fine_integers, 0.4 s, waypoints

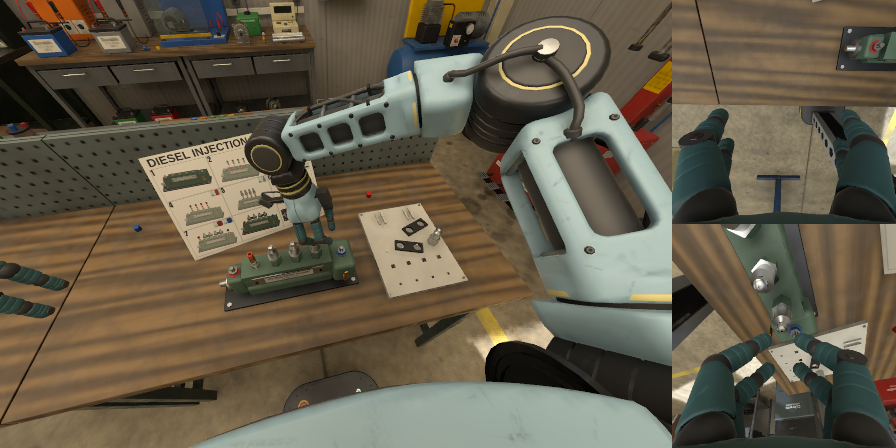R 419 -49 193, -11 -27 -96, 93 -36 0, 22, tips 19 -20 130, 19 18 130, -19 18 130, -19 -18 130. L 315 398 306, 0 0 -100, 0 -100 0, 112, tips 19 66 131, 19 -66 131, -19 -66 131, -19 66 131. Base. Head -13 52. Camera 127 -14 596, 60 -14 -78, -22 -98 0
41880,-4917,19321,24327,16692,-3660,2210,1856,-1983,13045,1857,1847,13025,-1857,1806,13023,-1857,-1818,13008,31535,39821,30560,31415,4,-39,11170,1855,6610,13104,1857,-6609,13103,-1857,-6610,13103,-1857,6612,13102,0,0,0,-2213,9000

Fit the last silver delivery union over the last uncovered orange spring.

42916,-13452,20292,20109,21170,-2889,2241,1856,-1927,13064,1857,1959,13117,-1857,1960,13115,-1857,-1851,13077,31557,39789,30580,31412,2,-41,11170,1855,6610,13104,1857,-6609,13104,-1857,-6610,13103,-1857,6614,13101,3,-2,-2,-2215,9000
